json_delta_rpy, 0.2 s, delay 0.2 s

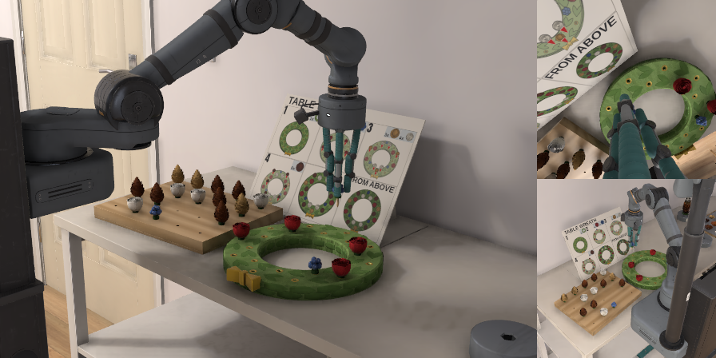R 586 -269 135, -1 1 -100, 9 -100 -1, 26. Camera -645 -1271 649, 68 67 -30, 70 -71 1

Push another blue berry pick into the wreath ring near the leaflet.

{"arm": {"position": {"x": 1.2, "y": -1.8, "z": -7.0}, "grip": 0.16}}
